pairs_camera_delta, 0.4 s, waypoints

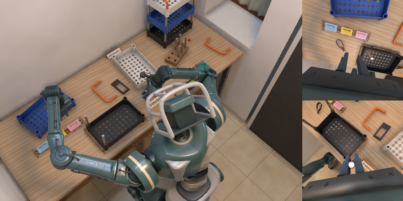R -37 -29 1702, -50 51 70, -11 -84 54, 13. L -437 78 1568, -1 55 84, 73 -57 37, 27. Base. Camera 2317, 1 -55 -84

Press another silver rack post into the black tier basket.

R: position x=-20 y=+54 z=-14 rotation rx=+0.0 ry=-4.0 rz=-5.8 grip=-13 | L: position x=+0 y=+0 z=+0 | base forward=+0 left=+0 turn_left=+0.0
